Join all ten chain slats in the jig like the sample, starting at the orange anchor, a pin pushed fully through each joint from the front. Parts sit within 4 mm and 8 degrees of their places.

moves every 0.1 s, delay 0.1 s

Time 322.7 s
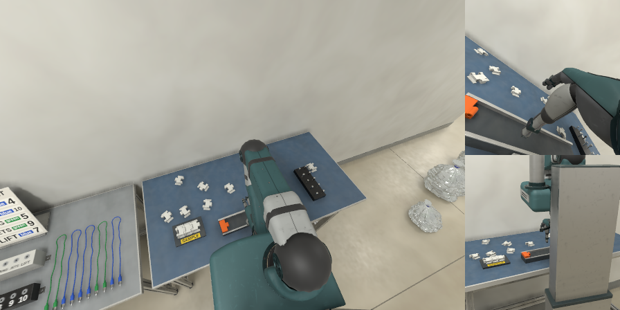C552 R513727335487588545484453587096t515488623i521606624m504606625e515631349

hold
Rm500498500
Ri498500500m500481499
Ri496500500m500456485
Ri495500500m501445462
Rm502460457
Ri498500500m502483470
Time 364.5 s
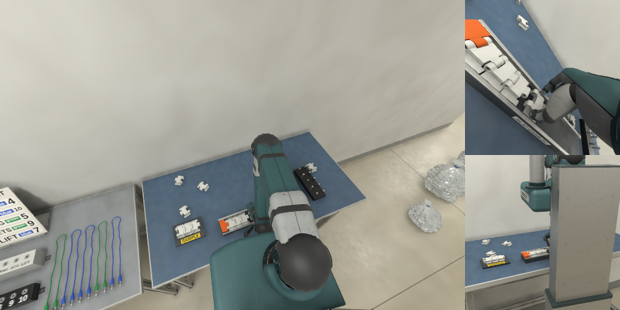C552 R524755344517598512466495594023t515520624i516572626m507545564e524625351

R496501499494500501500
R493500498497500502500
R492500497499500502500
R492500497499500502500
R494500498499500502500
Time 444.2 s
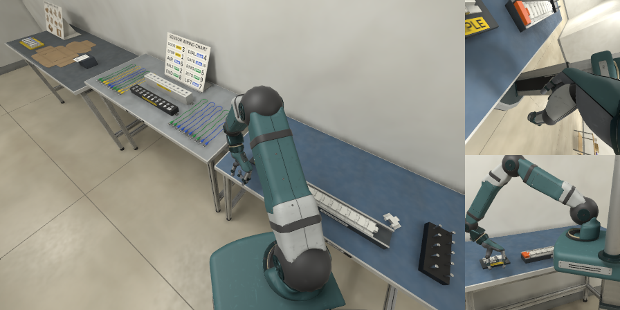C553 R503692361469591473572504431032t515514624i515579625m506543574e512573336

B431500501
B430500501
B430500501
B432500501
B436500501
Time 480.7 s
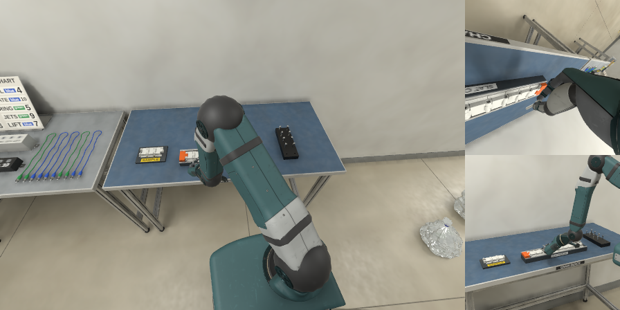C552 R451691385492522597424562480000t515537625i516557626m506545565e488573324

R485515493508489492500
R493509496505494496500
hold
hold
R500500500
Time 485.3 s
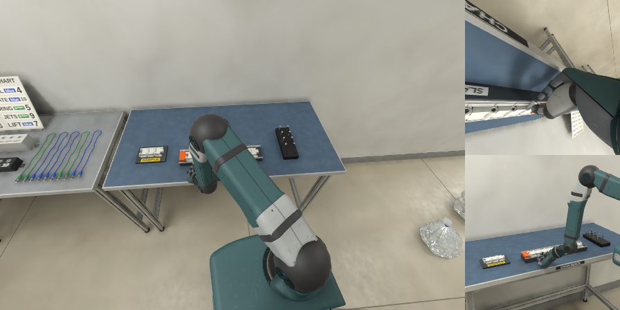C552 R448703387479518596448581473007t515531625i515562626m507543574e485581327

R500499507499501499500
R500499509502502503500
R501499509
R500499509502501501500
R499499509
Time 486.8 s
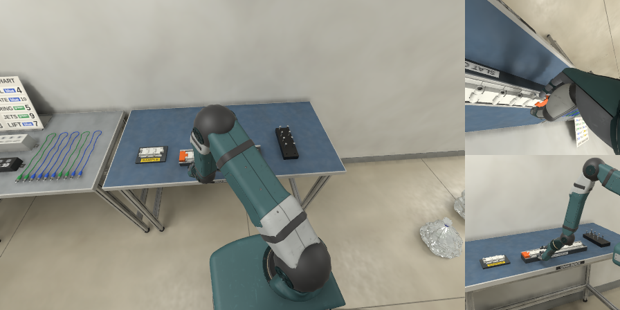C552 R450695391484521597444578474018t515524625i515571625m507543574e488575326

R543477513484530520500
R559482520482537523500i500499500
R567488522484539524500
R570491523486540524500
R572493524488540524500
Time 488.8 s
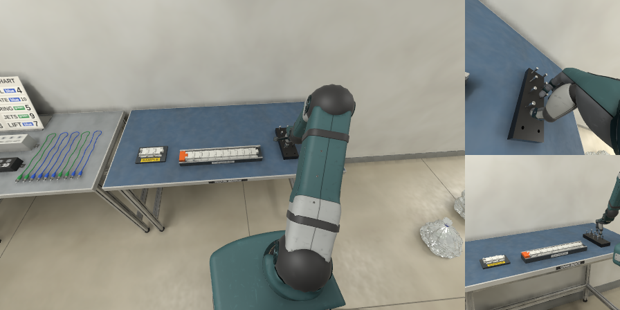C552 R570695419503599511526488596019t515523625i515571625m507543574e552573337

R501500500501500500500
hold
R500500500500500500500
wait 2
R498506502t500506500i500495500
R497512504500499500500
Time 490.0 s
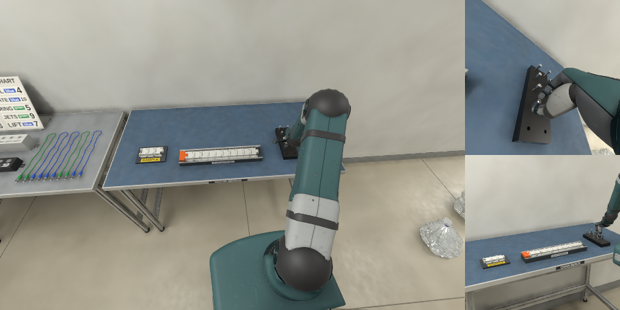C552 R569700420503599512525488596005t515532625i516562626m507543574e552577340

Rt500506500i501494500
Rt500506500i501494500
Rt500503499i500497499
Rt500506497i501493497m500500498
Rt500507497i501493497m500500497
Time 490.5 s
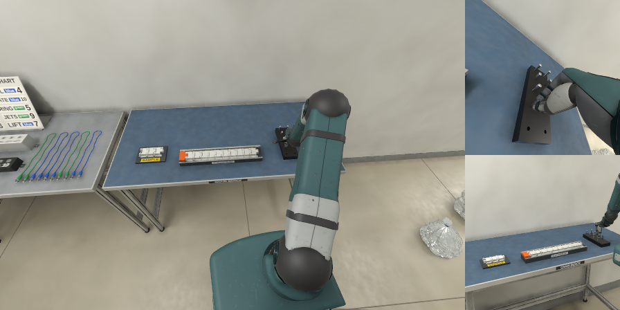C552 R569700420503599512525488596000t515536625i516558626m507543574e552577339

Rt500509497i501492497m500500497
Rt501509498i501492498m500500497
Rm500500497
hold
R500498500m500500497
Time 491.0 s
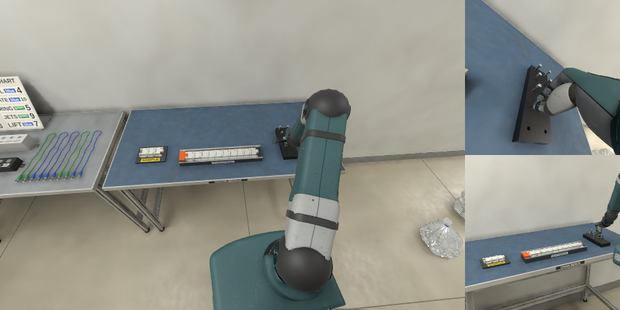C552 R569700420503599512525488596000t515537625i516557626m507544569e552577339

R500491500
R499482500500499499500m500500497
R493475498499493494500
R483473495499485488500
R463477490499474481500m500501499
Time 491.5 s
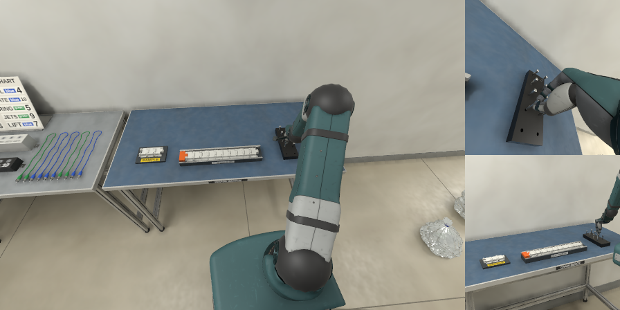C552 R566690420510599512513486598000t515537625i516557626m507544565e549569335

R444482485499465475500
R432488481500461473500
R427492477502460473500
R424496475503460473500
R424498475504460474500
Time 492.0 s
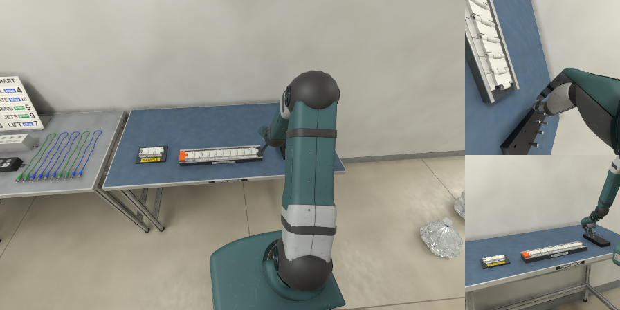C552 R534683410541585533443496582000t515537625i516557626m507545565e532560330

R424501474506460474500
R425503473508461474500
R426505472509461475500
R427507472511462475500
R427509472513462475500
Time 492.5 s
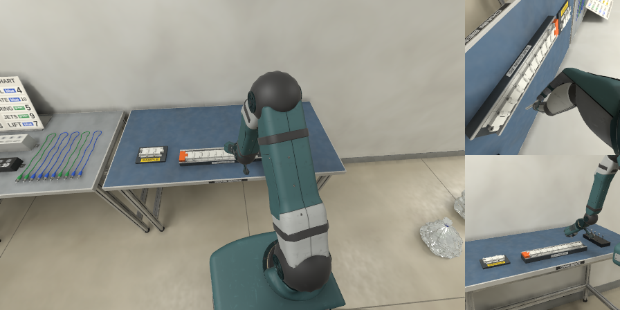C552 R496683398537555574407526527000t515537625i516557626m507545565e512560327

R429511472515462475500
R434514473516464476500
R440517475517467478500
R452519480516472481500
R464519484515478484500
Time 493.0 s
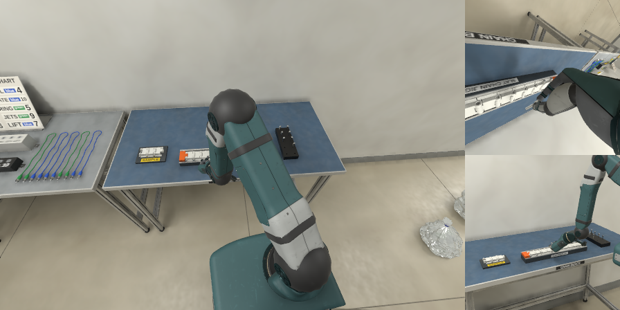C552 R466689387503524597421559488000t515537625i516557626m507545565e496568326

R477518489512484488500
R487516494509489491500
R494510497
R498503499501498499500
R499500499
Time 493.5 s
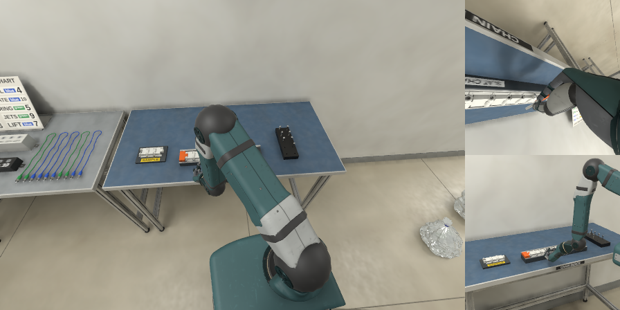C552 R456695384484509598435574483000t515537625i516557626m507545565e487579328

hold
R500500500500500500500
hold
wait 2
R500507501501500502500
R500514502503501504500
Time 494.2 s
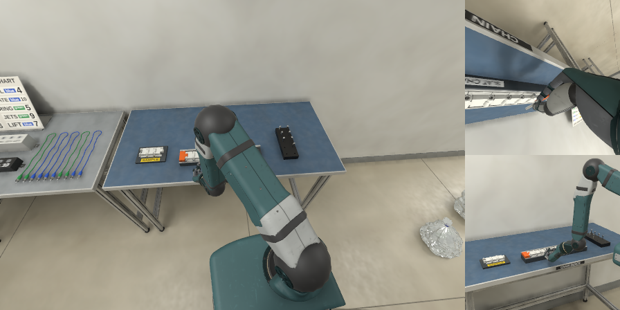C552 R456696384484509598435574483000t515537625i516557626m507545565e487579328

R500521503
R500523504501500500500
R500516504
R500507505500500499500
R499502506500500499500
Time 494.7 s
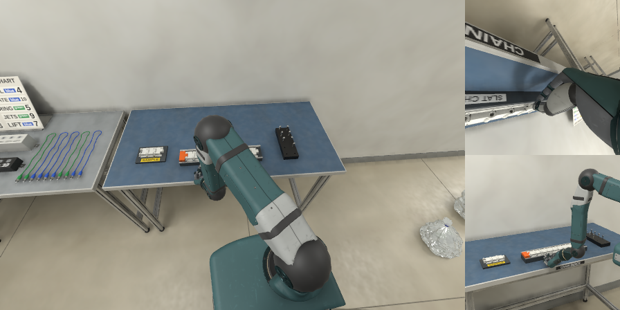C552 R456705386485506599433573486000t515537625i516557626m507545565e485590332

R499500507500500498500
R499500507500500498500
R499499508500500498500
R500500508500500498500
R500500508
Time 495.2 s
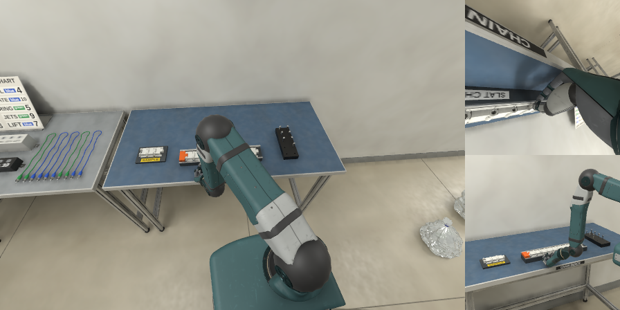C552 R456705390485506599436576486000t515537625i516557626m507545565e486590332

R500500505500500499500
R500499503
R500499501
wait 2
Rt500504499i501496499
R500500500t500499500i500499500
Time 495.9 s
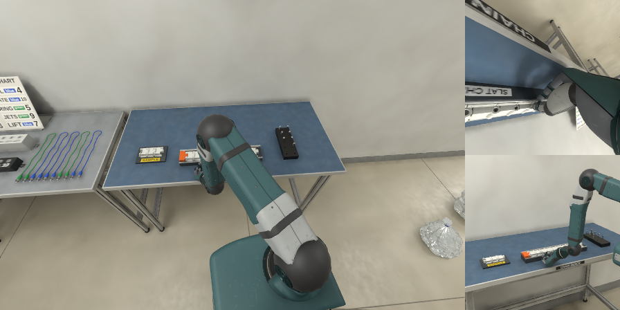C552 R456705391485506599437576486000t515537625i516557626m507545565e486590333

Rt500498500i500502500
Rt500496500i499504500
Rt500495499i499506499m500500502
hold
Rt500498500i500502500m500498505
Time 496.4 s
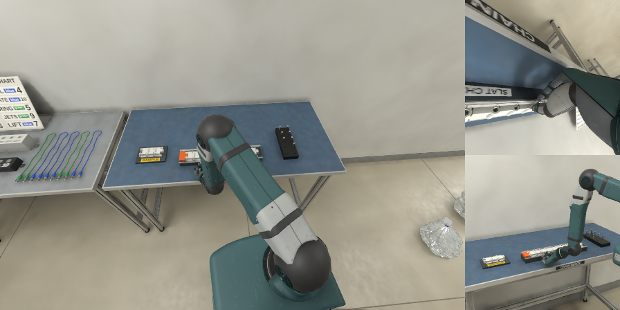C552 R455705391485506599437576486006t515532625i515562626m507545566e486590333

Rm500498505
Rt500501500i500499500m500500503
Rm500500502
Rm499500502
hold
R500500498m500500502
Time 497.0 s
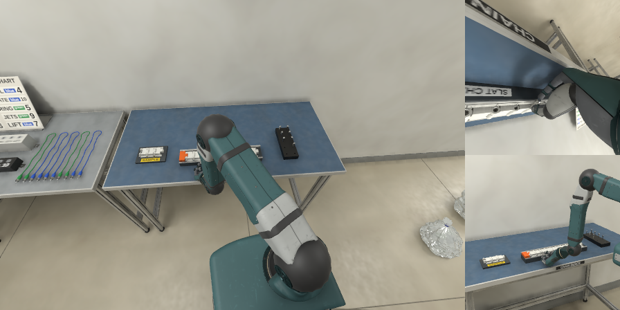C552 R456705391485506599437576486006t515531624i515562626m506543572e486590333

R501500494
R501500491500499500500m500501502
R501500491
R502496493496497493500
R506489497490494481500
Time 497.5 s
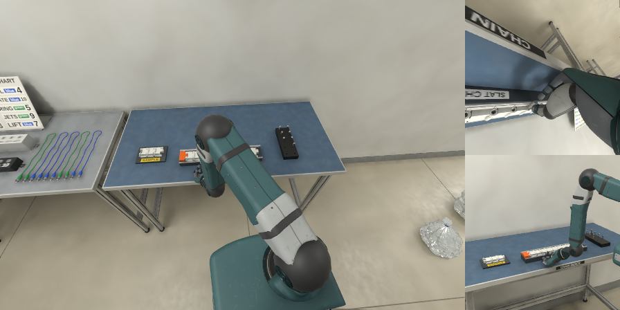C552 R456705388483509598440578483007t515531624i515562626m506544574e486587331

R507488501488494479500
R505493504493497488500
R501498507498500497500
R500500508501501502500
R500499508502501502500
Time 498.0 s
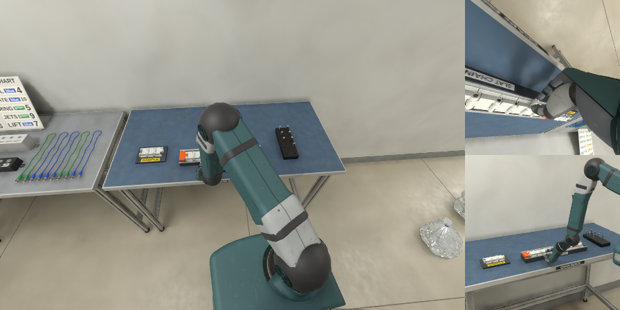C552 R458702389481521596456585472007t515531624i515562626m506544574e490579329

R500498509502501502500
R499498509
R499499509501500500500
R500499507500500499500
R500499505
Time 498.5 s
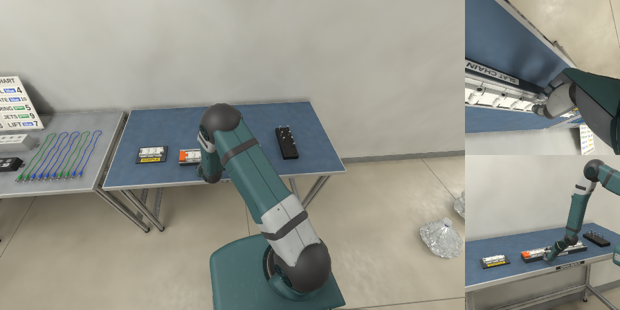C552 R457701394482519597455585475006t515531624i515562626m506544574e490580330

hold
hold
hold
hold
R501491495501499500500t500492500i500509500
R503482489500500501500i500511500
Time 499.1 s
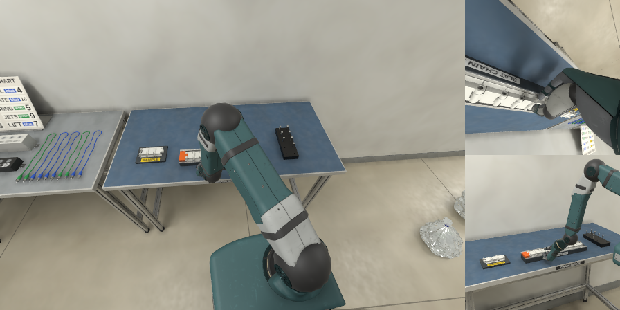C552 R457700393482519596455586475009t515530624i515564626m506544574e491578329

R513475493494510508500i500507500
R526473503488523517500
R544477514486533523500i500499500
R559483520485539525500
R568488523486541525500
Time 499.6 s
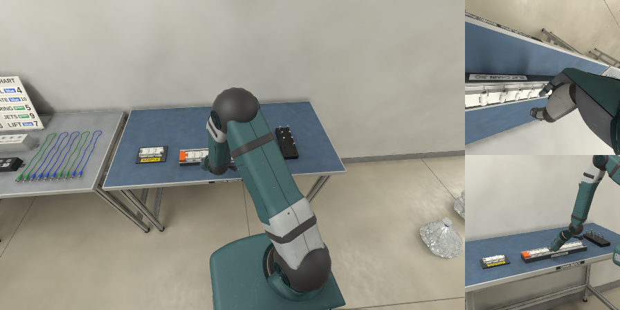C552 R476689396515537592423563487019t515524624i515571626m506544574e502565327

R571491524487542525500
R572493523489541525500
R573495523492541524500
R575496523494541524500
R576497522495542525500
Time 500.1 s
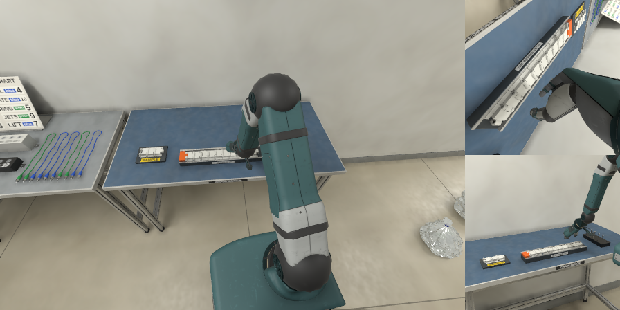C552 R514687406548568556414525545019t515523624i515571626m506544574e521561330

R577498521496542525500
R579500520498542525500
R579502519500542525500
R579504518501542526500
R575506515502540525500
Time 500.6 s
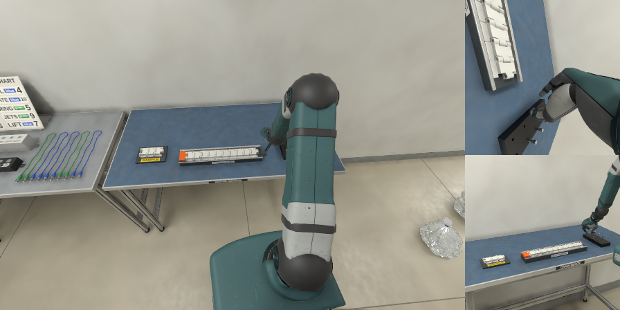C552 R553688415537591517466496594019t515523624i515571626m506544574e541565334

R570507513504538524500
R558509510505533521500
R546511507505528518500
R531512504504521514500
R518511502503515510500
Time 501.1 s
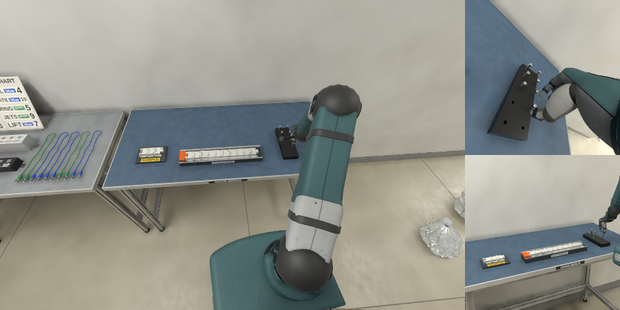C552 R579693420508599510525488596019t515523624i515571626m506544574e555573336

R508506500502508505500
hold
hold
R501500500500500500500
hold
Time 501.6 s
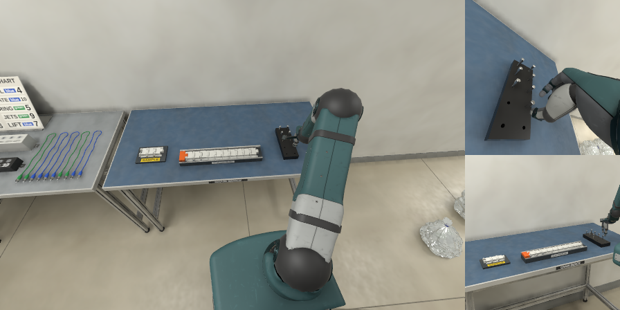C552 R581695420504599512532488594019t515523624i515571626m506544574e557575337

hold
hold
R498507502t500505500i500495500
R497514505500499500500
R498514504t500505500i500494500
R499509501t500504500i500494500
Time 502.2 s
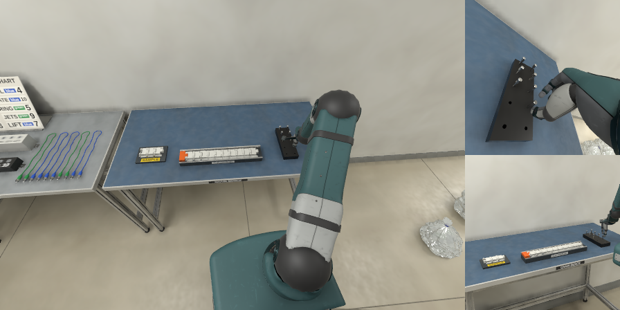C552 R581698421504599511532488594013t515528624i516567626m506544574e557578339

Rt500504500i500494500
R499501500t500504500i500494500
Rt500504500i501494500
Rt500504500i501494500
Rt500504500i501494500
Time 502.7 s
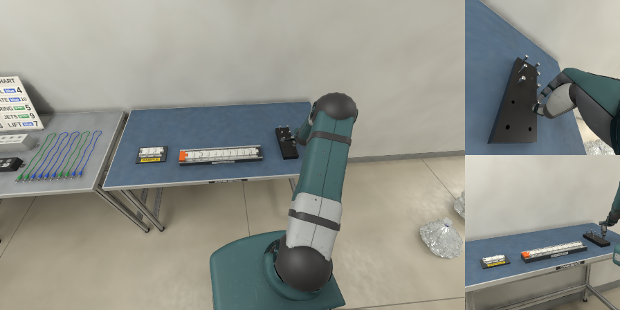C552 R580700421504599512532488594003t515533624i516559626m506544574e557579339

Rt499500500
Rt500504499i500495498m500500499
Rt501507498i501493497m500500497
hold
Rt501510498i501493498m500500497
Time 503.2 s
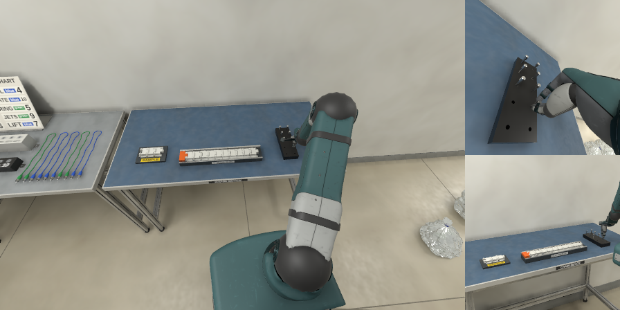C552 R580700421504599512532488594000t515534625i516555626m506544573e557579339

Rm500500497
Rt501508498i501492498m500500497
R500499500m500500497
R500491500
R499482499500499499500m500500497
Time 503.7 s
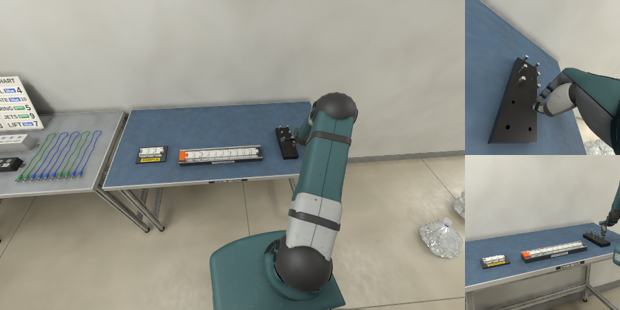C552 R580699421504599512532488594000t515535625i516555626m506544568e557578339

R493475498499492494500
R483473496498484488500
R463476491497473480500
R443482485496464475500
R430488480497460472500
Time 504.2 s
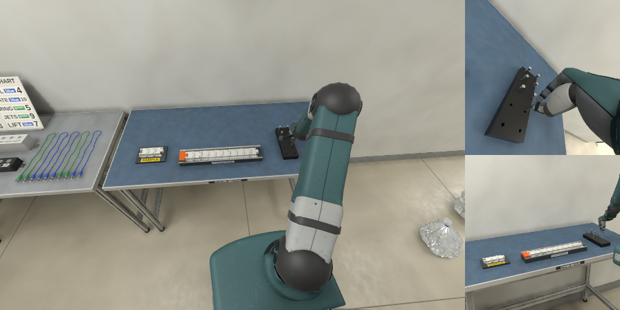C552 R570687418522597513499487599000t515535625i516555626m506544566e548566333

R425492478499458472500
R423496476500458472500
R423499475501459473500
R423501474503459473500
R424502473505459473500
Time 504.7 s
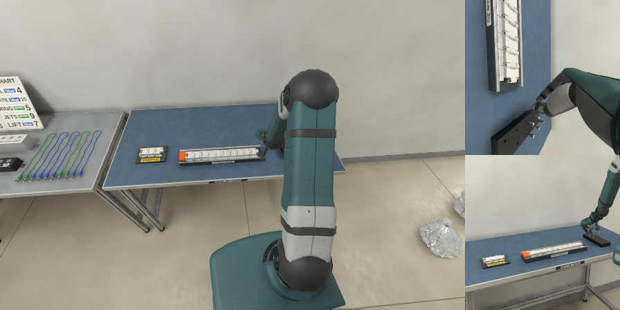C552 R533683407550576541430508571000t515535625i516555626m506544566e529559329

R425505472507459473500
R426507472509459474500
R427509472511460474500
R428511472512460474500
R433514473514461474500
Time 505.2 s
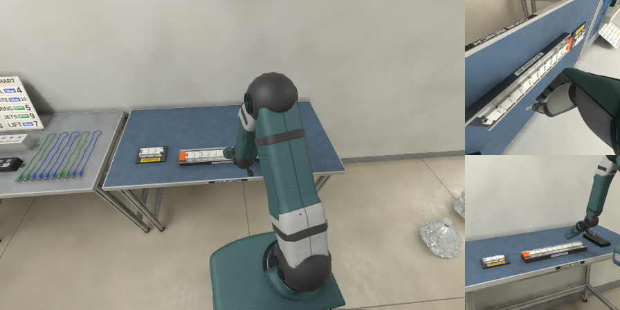C552 R499684396536547580410540518000t515535625i516555626m506544566e513560327

R440516475515464476500
R452518479514470479500
R463519484513476482500
R476518490511482486500
R487516494508488490500
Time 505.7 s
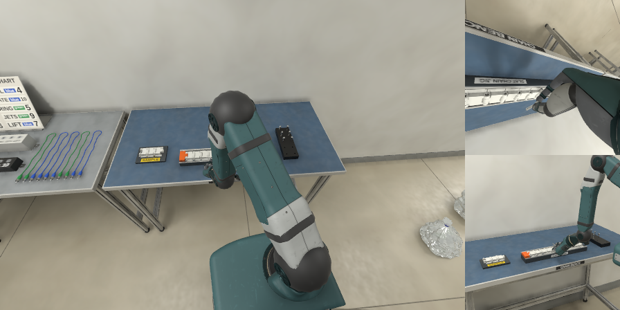C552 R468692385492514599437576484000t515535625i516555626m506544566e493574328

R494509497504494495500
hold
hold
hold
hold
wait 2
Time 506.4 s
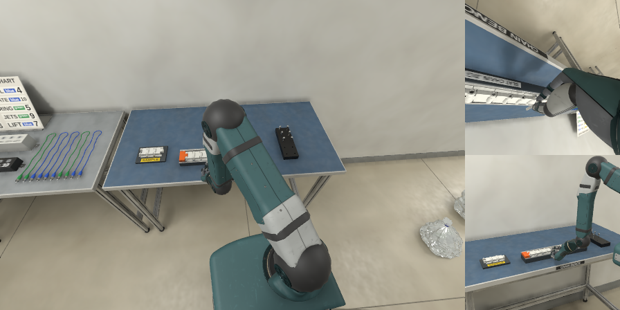C552 R466695384485510598444581483000t515535625i516555626m506544566e492576329

R500507501501501502500
R499515502503501504500
R499522503
R499525504
R500517504500500499500
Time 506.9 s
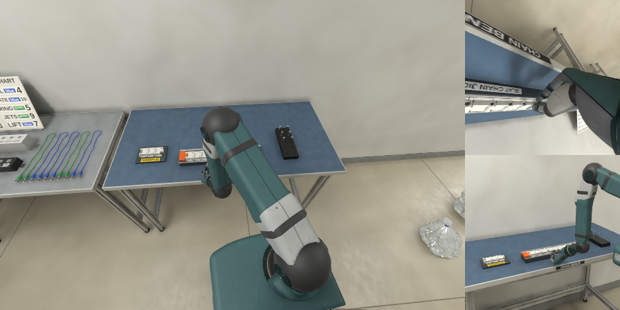C552 R465704385486507599441580486000t515535625i516555626m506544566e489586333

R500507504
R499501506500500499500
R499500507500500499500
R499500508500500499500
R500500507500500499500
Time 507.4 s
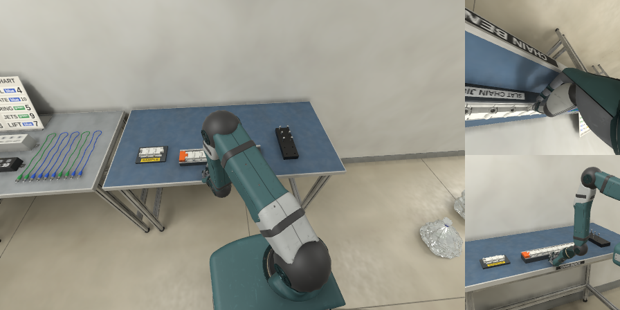C552 R465705389487507599443581487000t515535625i516555626m506544566e490588334

R500500507500500498500
R499500508
R499500506500500499500
R500500503
hold
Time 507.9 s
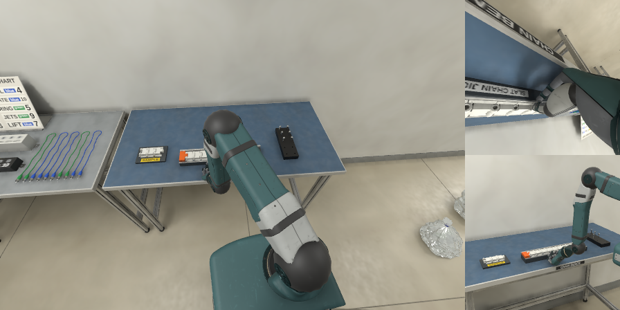C552 R465706392487507599444582486000t515535625i516555626m506544566e490588335

hold
hold
Rt501504499i501496499
Rt500499500i500499500
Rt500498500i500502500
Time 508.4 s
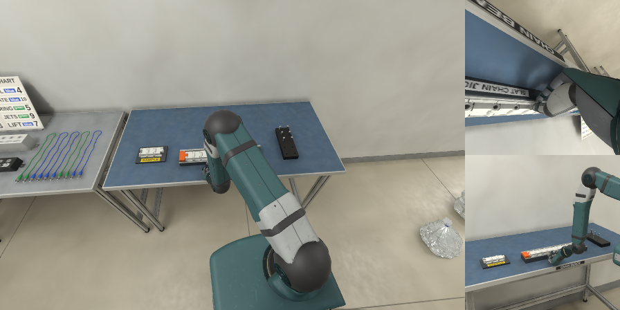C552 R465706392487507599444582486001t515534625i516556627m506544566e491588335

Rt500496500i499504500
Rt500494500i498512500m500500502
Rt500496500i499507499m500498504
Rt500500499i500503499m500498504
Ri500499499m500499504
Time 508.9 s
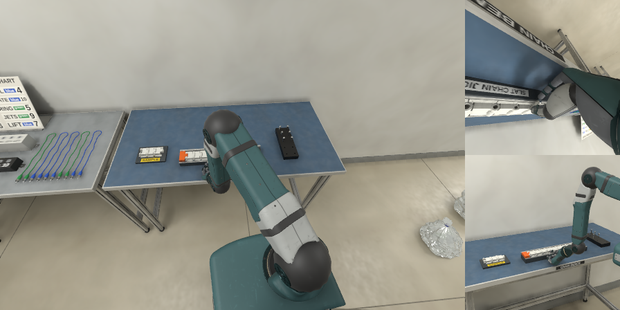C552 R465706392487507599444582486009t515529625i515564626m506542569e491588335

Rt500502500i500499500
Ri500499500m500500502
Rm500500502
Rm500501502
R501500498
R501500494m500501501
R501500491500499500500m500501501
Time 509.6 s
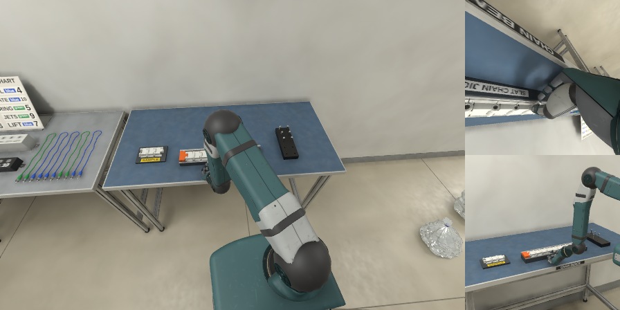C552 R465706391486507599444582486007t515531625i515563626m506543573e490588335

R501500490
R502496493496497494500
R505488498489495484500
R506486501488494482500
R504491504493496490500
